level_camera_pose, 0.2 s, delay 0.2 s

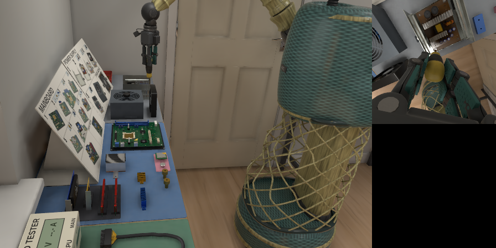R -150 438 1529, 0 100 0, 53 0 85, 29. Base. Camera 638, 3 45 89, 100 -7 0
R463609632500600500553500585029 B500500500

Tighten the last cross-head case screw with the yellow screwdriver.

R462602632500600500531500595001
